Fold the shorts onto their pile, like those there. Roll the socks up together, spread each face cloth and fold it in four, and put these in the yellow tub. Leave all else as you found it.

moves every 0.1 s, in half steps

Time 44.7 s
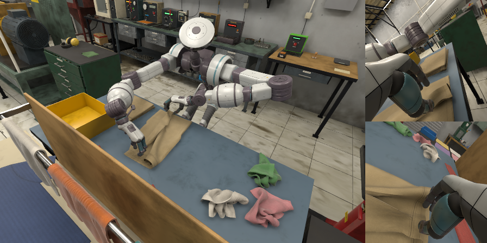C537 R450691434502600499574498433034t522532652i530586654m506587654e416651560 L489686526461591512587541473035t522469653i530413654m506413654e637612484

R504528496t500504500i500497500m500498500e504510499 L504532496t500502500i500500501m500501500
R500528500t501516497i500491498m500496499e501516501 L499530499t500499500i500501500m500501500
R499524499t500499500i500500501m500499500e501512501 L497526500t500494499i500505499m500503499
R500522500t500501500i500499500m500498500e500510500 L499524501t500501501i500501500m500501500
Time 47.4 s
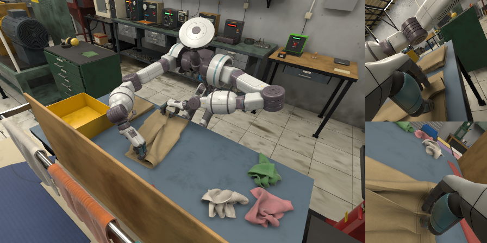C537 R451699434502600498575498434014t522543651i530577654m506578654e417655560 L482695528460591512587542474032t521468653i530417655m506416655e630626478

Rt500499501 L501502499t501488497i500508498m500504498
Rt500498501i500501500 Lt502483496i500510497m500505498
Rt500501500i500499499m500499500 L501502499t502479494i500513496m500507498
Rt500504499i500497499m500498500 L504502499t502482494i500512496m501507498
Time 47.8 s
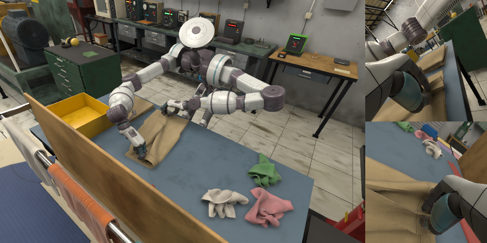C537 R451699434502600498575498434014t522543652i530576654m506578654e417655560 L483696528460591512587542474006t523451649i530428651m506422652e630626478

Rt501510497i500494498m500496499 L506502497t501486495i500509497m501506498
Rt501516495i500490497m500494498 L507502499i499507498m500505499
Rt502519493i499488496m500493498 L506504497t501491497i499508498m500504500
Rt502516494i499489496m500494498 L507504499t501490496i500510497m500504500
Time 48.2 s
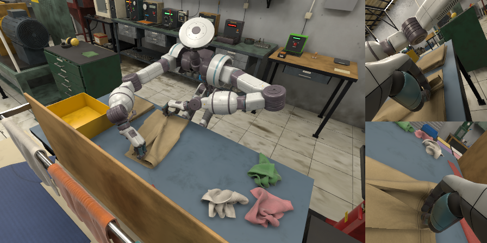C537 R451700434502600498575498434000t523552650i529571652m506572652e417655560 L484696528459591512587542474000t523445648i529431651m506429651e631626479

Rt502516493i499488496m500495498 L507504499t502489496i500511497m500504500
Rt502517493i500487496m500495499 L506504500t502488496i500512497m500504500
Rt502517493 L504504499t502487495i499512496
Rt502518493i500486495m500495499 L504502499t502486495i499513495m500504499
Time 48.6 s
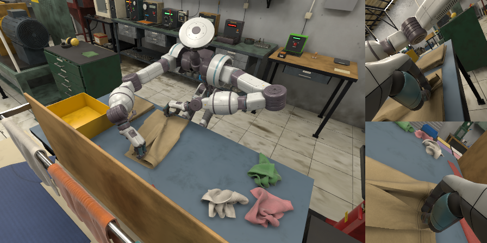C537 R451700434502600498575498434000t522552650i530571653m506569652e417655560 L485697528459591512587542474000t522444648i529432653m506433652e633626479

Rt502519492i500485494m501495498 L504502499t502485494i499514495m500504499
Rt502519492
Rt502519492 Li500515494m500503499
Rm500496498 Lt503484493i500516494
Lt500508504i501499501m500497503
Lt500506504i501501501m500499503
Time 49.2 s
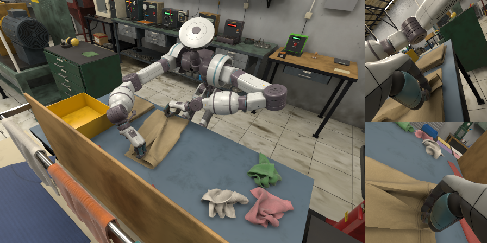C537 R451700434502600498575498434000t523553650i530571653m506568652e417655560 L486697528459591512587542474000t522445649i529432653m506435651e633625479

Lt500504503
Lt500499502i500503501m500503501
Lt500497501i500504501m500504501
Lt500495500i500505500m500505500
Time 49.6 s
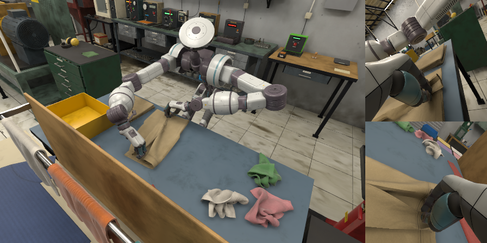C537 R451700434501600498575498434000t523553650i530571653m506568652e417655560 L486697528459591512587542474000t521450654i530433656m506436655e633625479

Lt501494498i500505498m500502499
Lt502482494i499513495m500505497
L494502503497498494500t503472488i499519492m501508495
R499498499 L489500506496498487500t504469486i498521490m501510495
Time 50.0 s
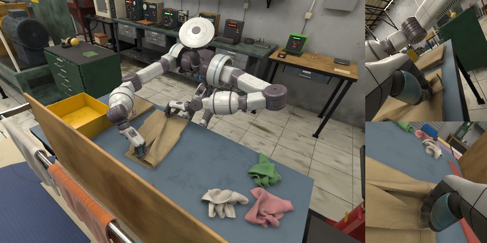C537 R451700434501600498575498434000t523553650i530571653m506568652e417655560 L485697528460591512587541474000t521446653i532436655m506439653e633625479

R499496499 L482500510494500480500i497520491m501508496
R500494500 L477500512493500476500t504473488
R500494500 L472500514493500473500
R500492500 L470500516494500475500i502522491
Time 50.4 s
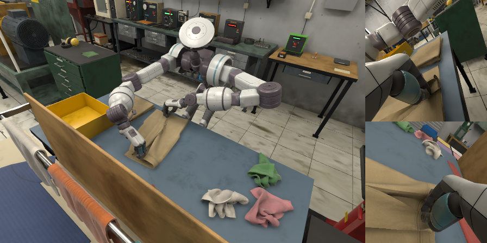C537 R451699433501600498575498434000t523553650i530571653m506568652e417654560 L482697530475597507593526473000t518445652i526435655m506439654e620618475

R500492500 L470498516493500476500
R499492501 L473500516493500479500
R499492501 L473500516494500480500e419462491
R500492500 L473502516494500480500i503522490e421466492
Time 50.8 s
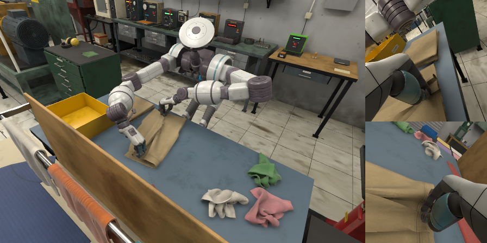C537 R450697434501600498575498434000t523553650i530571653m506568652e416654560 L477697533490599503595511472000t518445653i525435655m506439654e603609472

R500494500m500496499 L473502516494500483500
R499492499i499484495 L473502519496500487500
R499492501 L475502517497500492500
R500490500t502520492i499484494m500496498 L476500516i496519491
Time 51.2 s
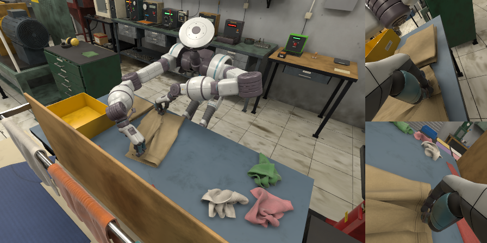C537 R450695434502600498575498434000t523553650i530570654m506567652e416653560 L472698536500600500596500472000t521443652i533437655m507439654e589603471

R500492500i499484494 L476502516
R499492499t502521491m500496498 L476502516i498521491
R500492500 L476502516
R497492500t502521491i499483493m501495498 L477502514i502523490
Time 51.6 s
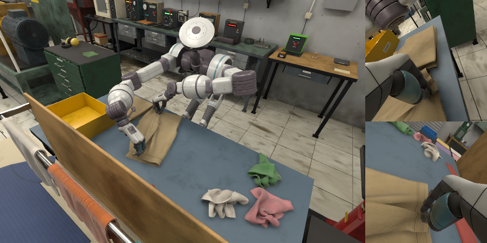C537 R450694434501600498575498434000t523553651i531570654m506566652e416652560 L468697539500600499596500472000t519444652i527434655m506439654e581602471

R499494501 L480502514
R499494501 L482500513e476508499
R500496500i498483493 L487502510e489516494
R499496499 L493502507e494522494
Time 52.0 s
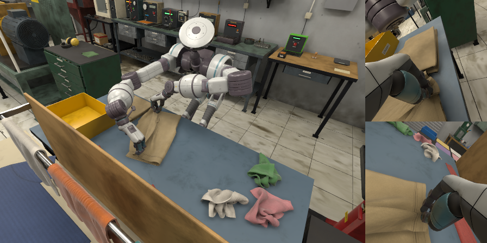C537 R450693434501600498575498434000t523553651i531570654m506566652e416652560 L464697541500600499596500472000t520443652i532436655m507439654e577603471

L496502504e501520493
Le501510496
hold
hold
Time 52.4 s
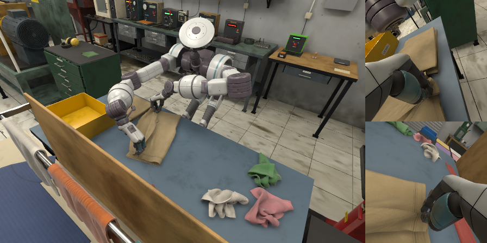C537 R450692434501600498575498434000t523553651i530570654m506566652e416652560 L463697542500600499596500472000t520443652i532436655m507439654e577605471

hold
L501498501
L501492501t504474488i497520491
L500484500t503483492i497514493m500503497
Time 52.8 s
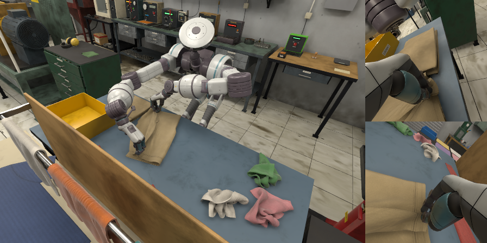C537 R450692434501600498575498434000t523553651i530570654m506566652e416652560 L464697542500600499596500472000t520443652i530435655m507439654e577605471

L501480499t502494497i499507497m500500499
L501476499t502507501i502498500m499494501
L503474497t502506501i500501499m500497501
L503472497t501508501i500498499m500494501
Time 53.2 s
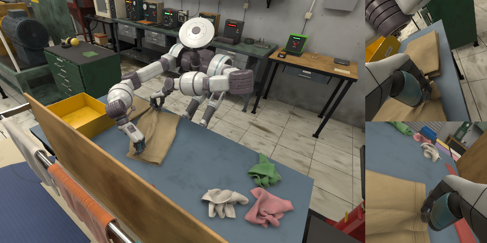C537 R450692434501600498575498434000t523553651i530570654m506566652e416652560 L464692542500600499596500472000t520449653i530433655m506435654e578601472

L504472496500498500500t501504501i500500499m500498501
L506470497500494500500t501505500i500496500m500495500e517490503
L507470493500492500500t500502500i500498500m500498500e518490504
L508472491501488499500t500505500i500495500m500495500
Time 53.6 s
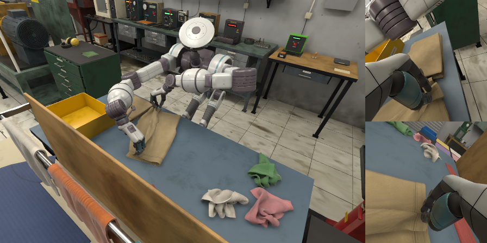C537 R450692434501600498575498434000t523553651i530570654m506566652e416651560 L465686541500600500597500476003t521454653i530430654m506430654e582599473

L510472490500486500500t500502500i500498500m500498500
L511470489500482500500t500505500i500495500m500495500
L514470486500480500500t500502500i500498500m500498500
L517470486500478500500t500505500i500496500m500496500
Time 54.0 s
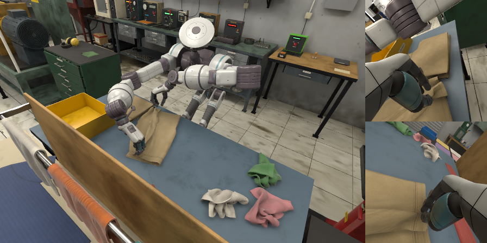C537 R450692434502600498575498434000t523553651i530570654m506566652e416652560 L468680538500600500599500488012t521458653i530426654m506426655e587595474

L517470486500476500500t500502500i500498500m500498500
L517468483500472500500t500505500i500495500m500495500e524484510
L518468481499468499500t500502500i500498500m500498500e524486507
L522468480499466499500t501504500i500496500m500496500e524482510
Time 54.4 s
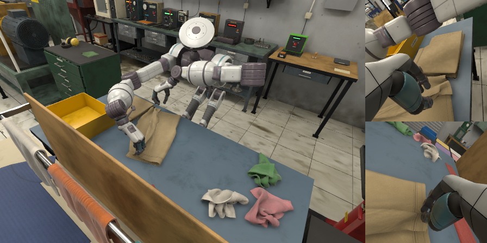C537 R450692434502600498575498434000t523553651i530570654m506566652e416651560 L471674535500600500600500505020t521462653i530422654m506422655e592592476

L524470479499466499500t501502500i500498500m500498500
L524468479500464500500t500505500i500495500m500495500
L524470479500462500500t500502500i500498500m500498500
L521470479499464499500t500504500i500496500m500496500
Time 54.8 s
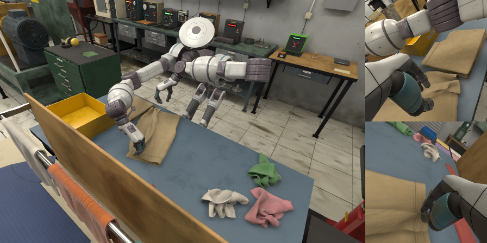C537 R450692434501600498575498434000t523553651i530570654m506566652e416651560 L476667530499600501594500533028t521466653i530418654m506418655e597587478

L520476480499468499500t500502500i500498500m500498500
L514482486499476499500t500505500i500495500m500495500
L511488491499484499500t500505500i500496500m500496500e506494503
L506494494e501498501
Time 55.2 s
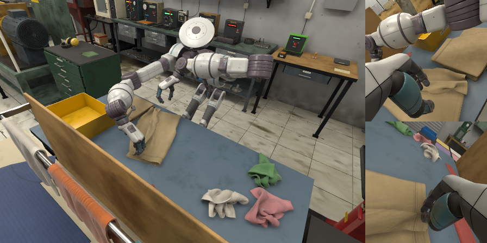C537 R450692434502600498575498434000t523553651i530570654m506566652e416651560 L479664528500600500588500547037t521470653i530413654m506413655e599584480

hold
hold
L499500501500500500500
hold
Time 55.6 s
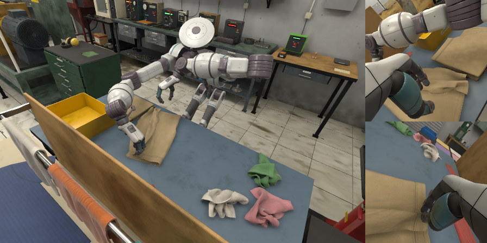C537 R450692434501600498575498434000t523553651i530570654m506566652e416651560 L479664527500600500588500548040t521472653i530412654m506412655e599584480

L500500500
hold
L494508500500504500500
L483522500500514500500
L469540497499524501500t500499500i500499500
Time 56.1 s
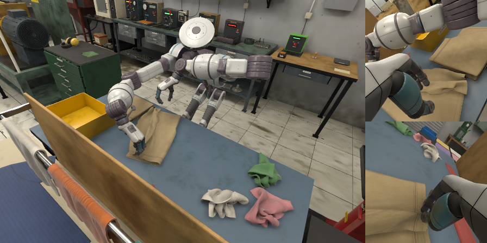C537 R450692434501600498575498434000t523553651i530570654m506566652e416651560 L478665527500600500590500544040t521472653i530412654m506412655e598585480

L456554496500534503500t501495500i500501500m500502500
L450562496500538503500t500499500i500500501e467550473
L449566498500540503500m500501500e464552473
L452564498500538503500t500494499i500504499m500502499e464550476
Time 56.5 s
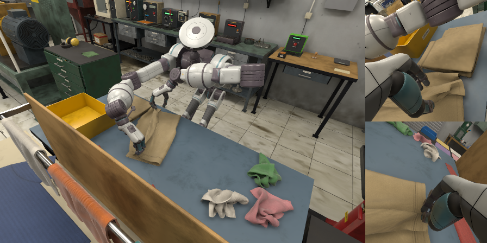C537 R450692434501600498575498434000t523553651i530570654m506566652e416652560 L467679527499600499598501517037t521470653i530412655m506414654e591593475

L458560498500536503500t500499500i500503499m500502500
L465554496500528503500t500498500i500504500m500503500
L475548497501522504500t500497500i500503500m500501500
L483542497501514501500t500501500i500499500m500501500
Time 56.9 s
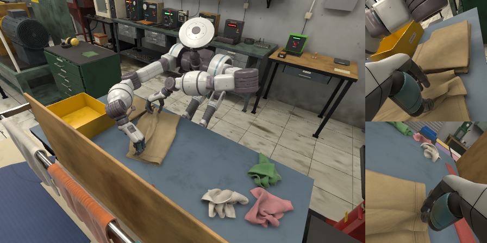C537 R450692434501600498575498434000t523553651i530570654m506566652e416651560 L461689526498600500600502499029t521466653i530417654m506416654e585600472

L492538500i499500500
L496532501t500495499i500504499m500502499
L500528500500500503500t500500501i500501500m500501500
L501524499t500500501
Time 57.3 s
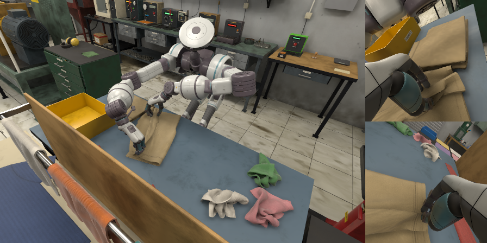C537 R450692434501600498575498434000t523553651i530570654m506566652e416651560 L460696526497600500600503497027t521466653i530418654m506418654e582603471

L501518499t501495499i500503500m500502500
L500512500t500499500i500499500m500499500
Lt500496499i500501500m500501500
L500504500t500497500i500501500m500501500e499510499
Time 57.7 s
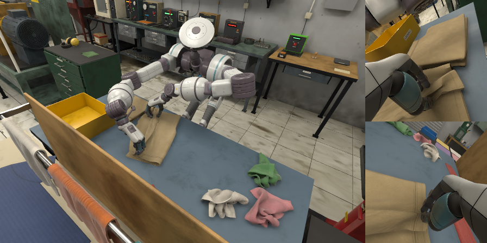C537 R450692434501600498575498434000t523553651i530570654m506566652e416652560 L460698526497600500600503497025t521463653i530418654m506417654e582605471

L500502500t500498500
Li500501500
Lm500501500
Lt500501500
Li500499500
L500502500
L500504500t500501500
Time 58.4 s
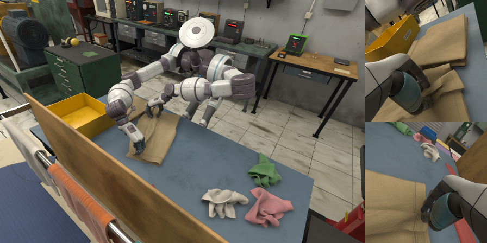C537 R450692434501600498575498434000t523553651i530570654m506566652e416652560 L460698526497600500600503497023t521462653i530419654m506419654e582606470

L501506499
L506506500
L520504497500506500500
L535504495500512500500
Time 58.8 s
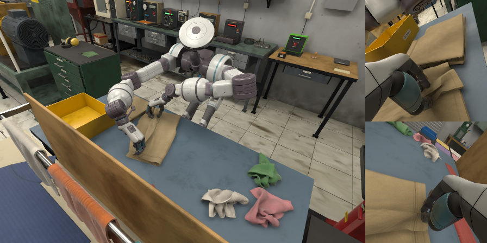C537 R450692434502600498575498434000t523553651i530570654m506566652e416652560 L462698526497600500600503495023t521462652i530419654m506419654e583606470

L549504493501516499500t500502501
L556504491501516499500
L555504490501516499500e562496508
L549504490500516500500e557504508
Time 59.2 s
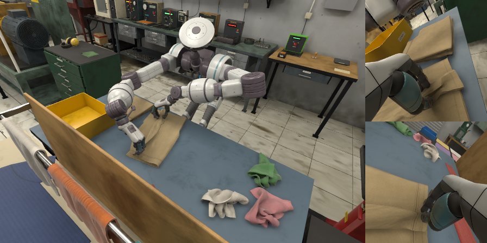C537 R450692434501600498575498434000t523553651i530570654m506566652e416652560 L472698524497600500599503484023t521462653i530419654m506419654e595605472

L547504487501514499500
L547504487501514499500
L547504487501514499500
L545504485501516499500
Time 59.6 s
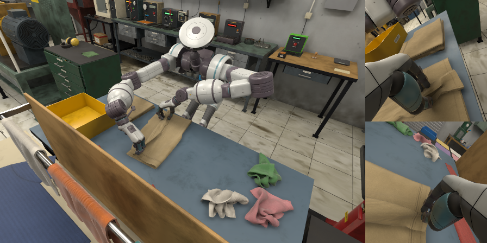C537 R450692434501600498575498434000t523553651i530570654m506566652e416652560 L481698522497600500597503474023t521462653i530419654m506419654e606604474

L541506484501514499500
L534504486501512499500
L525504491
L517504494500506500500
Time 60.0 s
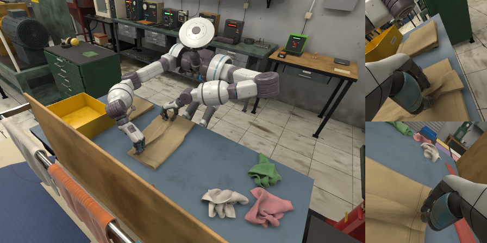C537 R450692434501600498575498434000t523553651i530570654m506566652e416652560 L487698519497600501595503468023t521462653i530419654m506419654e614605476

L510504496
hold
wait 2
L500502500t500499500i500502500m500501500
Lt501496499i500504500m500502500
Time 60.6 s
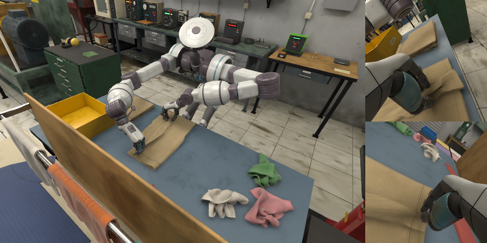C537 R450692434501600498575498434000t523553651i530570654m506566652e416652560 L488698519497600501594503466023t521462653i530419654m506419654e615606476

L499502501t501490497i500507498m500504499
L497502503t502484495i500511497m500507498
L496502501t502481494i500512496m500508498
L496500501t502483494i500511496m500507498
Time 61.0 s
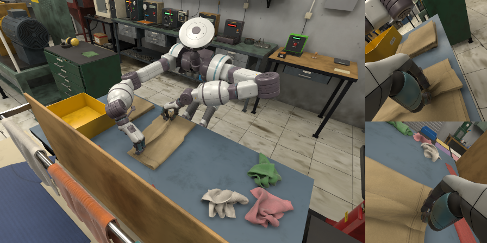C537 R450692434501600498575498434000t523553651i530570654m506566652e416652560 L487698519497600501594503466003t523449649i530428652m506424653e615606476

L496500501t501485495i499511497m500506498
L496500501t501484494m500507498
L496502501i499512496
Lt502482493i500514495m501507498
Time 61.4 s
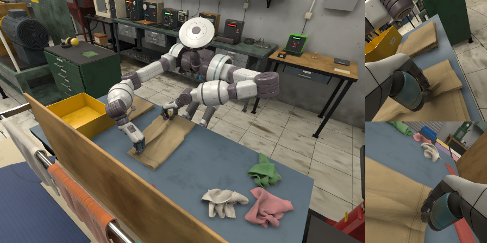C537 R450692434501600498575498434000t523553651i530570654m506566652e416652560 L486698519497600501594503466001t522449650i529428653m505427653e614605476

L496502501m501507498
L496500501i500515495
Lt502481492m500507497
L496502501t502480492i500516494m500507497
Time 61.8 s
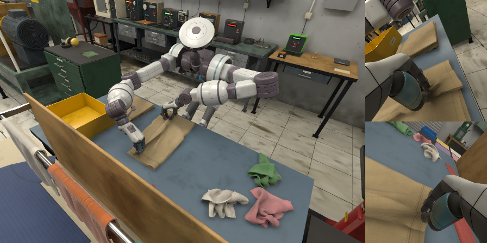C537 R450692434501600498575498434000t523553651i530570654m506566652e416652560 L486698519497600501594503466000t523449650i529429653m506429653e613605475

hold
hold
L499502501m501507497
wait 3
L500498500
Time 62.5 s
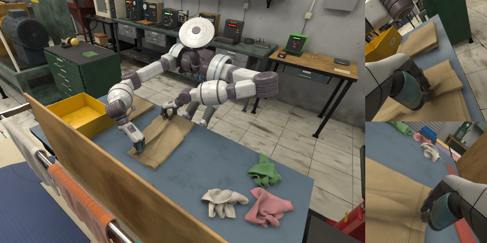C537 R450692434501600498575498434000t523553651i530570654m506566652e416652560 L485698520497600501594503466000t523449651i530428654m506429653e612605475

L500496500
L500492500
L500488500t502479491
L500482500i499516494e506498503
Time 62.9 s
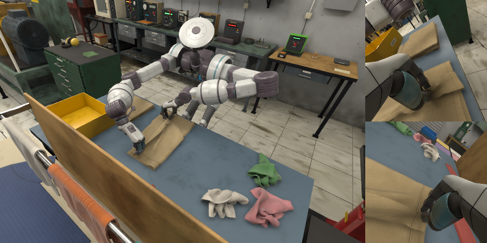C537 R450692434501600498575498434000t523553651i530570654m506566652e416652560 L485696519497600501594503466000t523448651i530428654m506430653e612604476

L501480501e504496504
L501480501e504494504
L500480500e501496504
L499482501
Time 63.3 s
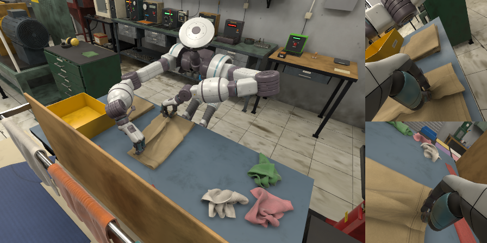C537 R450692434501600498575498434000t523553651i530570654m506566652e416651560 L485692520497600501594503466000t523449651i529428654m506430653e614603476

L500486500
hold
L500498500
hold
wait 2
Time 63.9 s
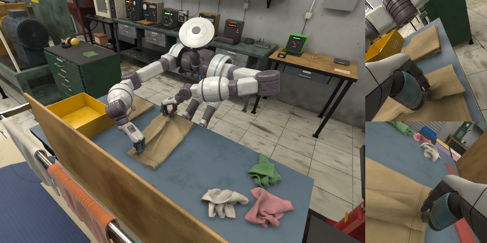C537 R450692434501600498575498434000t523553651i530570654m506566652e416652560 L485690520497600501594503466000t523449651i529428654m506430653e614603476

R499498501 L500506503
R497496503 L500514503
R494494503 L499522504
R493494504 L497524506
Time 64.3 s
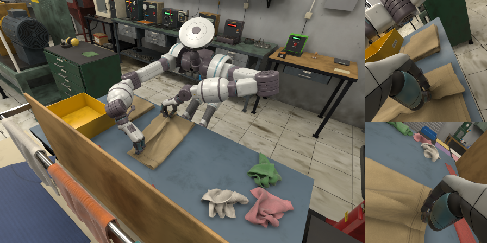C537 R450692434501600498575498434000t523553651i530570654m506566652e416651561 L485693520497600501594503466000t523449651i529428654m506430653e613603476

R493492504 L497518506
R493492504 L500512503t501481493i500515495m500506498
R493492504 Lt501487495i500512496m500504499
R493494504 L501502501t501489496i500510496m500503499
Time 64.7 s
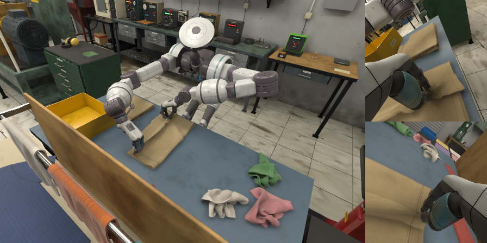C537 R448690435501600498575498434000t523553651i530570654m506566652e415651562 L485696521497600501594503466000t523449651i529429654m506430653e612604475

R494496503 Lt500493497i500507497m500501499
R494496503 Lt499502500i500502499m500498500
R496496504 Lt499510502i501496501m500494501
R494494506 Lt499509502i501496501m500496501
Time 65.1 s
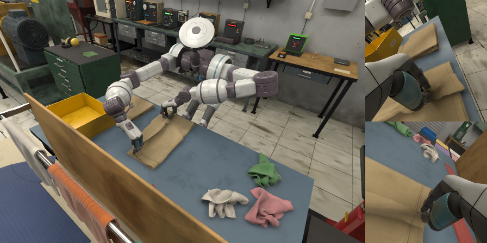C537 R447689436501600498575498434000t523553651i530570654m506566652e414651562 L485696521497600501594503466002t522451651i529429654m506428653e612604475

R494494506 Lt499511502i500493501m500494501
R493494504 L500498500t500504500i500498500m500498500
R492494506 L500492497t500504500i500496500m500496500
R487492507 L499484493t500501500i500499500m500499500
